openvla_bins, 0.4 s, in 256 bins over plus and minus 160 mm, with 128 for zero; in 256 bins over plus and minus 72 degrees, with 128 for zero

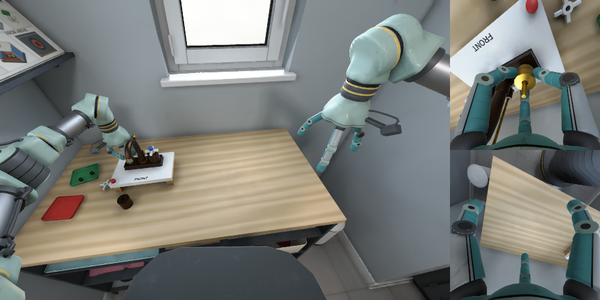R 277 -8 452, 0 73 69, -100 1 -1, 142, tips 0 -82 147, 71 41 147, -71 41 147. L -416 28 706, 4 72 69, -99 14 -8, 30, tips 0 24 146, 20 -11 146, -20 -12 146. Base. Camera 627, 0 -72 -69

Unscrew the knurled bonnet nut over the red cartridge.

128 128 128 128 128 128 255 128 128 128 128 128 128 128 128 128 128 128 128 129 157 155 60 128 135 130 138 122 131 119 123 131 128 128 128
